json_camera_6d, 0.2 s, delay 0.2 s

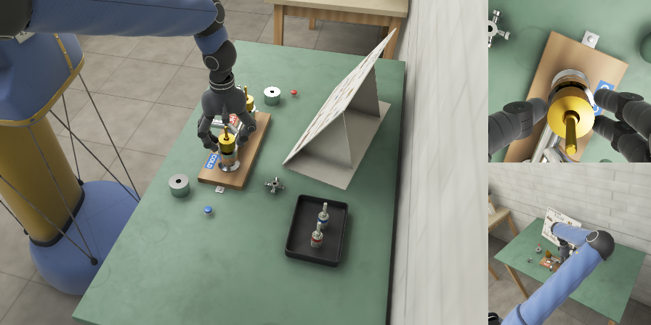R -45 -59 1142, 4 69 72, -100 6 0, 47, tips 0 -35 176, 15 34 178, -15 35 178. Base. Camera 894, -3 -69 -72
{"arm": {"position": [-0.045, -0.059, 1.142], "rotation": [0.040, 0.722, -0.691, -0.998, 0.055, 0.000], "gripper": 0.047, "thumb": [0.000, -0.035, 0.176], "index": [0.015, 0.034, 0.178], "middle": [-0.015, 0.035, 0.178]}, "base": [0.000, 0.000, 0.000]}

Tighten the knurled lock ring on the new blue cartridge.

{"arm": {"position": [-0.046, -0.061, 1.143], "rotation": [0.746, 0.460, -0.482, -0.665, 0.556, -0.498], "gripper": 0.047, "thumb": [0.000, -0.035, 0.176], "index": [0.015, 0.034, 0.178], "middle": [-0.015, 0.034, 0.178]}, "base": [0.000, 0.000, 0.000]}
